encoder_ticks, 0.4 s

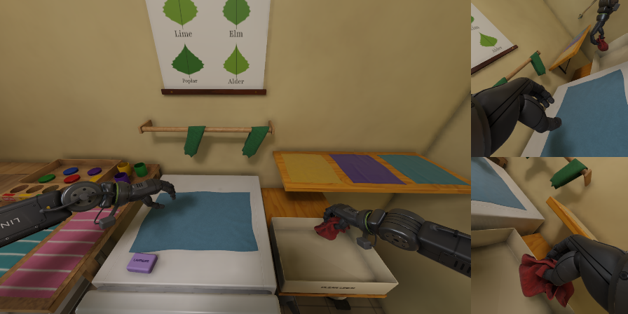R joints 65 87 -83 118 59 -27 27, 487 -330 183, 21 8 -97, 91 34 22, 9, tips 11 29 104, 18 51 105, 3 52 105, -11 48 103, -24 47 92. L joints 102 79 -109 117 -64 23 149, 497 221 282, 27 -32 -91, -59 69 -42, 29, tips 12 -19 105, 18 -60 106, 3 -60 105, -10 -61 102, -24 -62 92. Torso joints 715. Base. Head 0 32. Camera 142 0 667, 85 0 -53, 0 -100 0
2786,3034,1099,3391,2714,1744,2360,9,11,29,104,18,51,105,3,52,105,-11,48,103,-24,47,92,3207,2948,805,3381,1322,2315,3739,29,12,-19,105,18,-60,106,3,-60,105,-10,-61,102,-24,-62,92,715,0,0,2048,2048,2407

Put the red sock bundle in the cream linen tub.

2714,3041,1092,3268,2461,1799,2667,0,15,50,96,17,39,101,4,46,103,-10,45,102,-24,47,92,3207,2947,805,3380,1322,2315,3740,29,12,-18,105,18,-60,106,3,-60,105,-10,-61,102,-24,-62,92,715,0,0,2048,2048,2407
